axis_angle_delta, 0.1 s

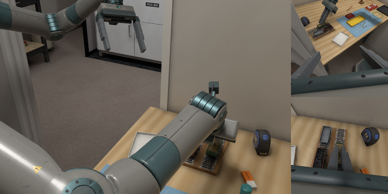R 787 -186 60, 44 50 -75, 75 -66 0, 8. L 593 153 240, 6 -75 -66, -95 -25 20, 128. Camera 395 -800 595, 24 84 -49, 96 -27 1

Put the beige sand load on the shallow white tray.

right position: 0.0 0.0 -0.6; rotation: 0.02 0.90 0.44 0.2; gripper: 0.3
left position: 0.0 0.0 0.0; rotation: 0.14 -0.99 -0.09 0.1
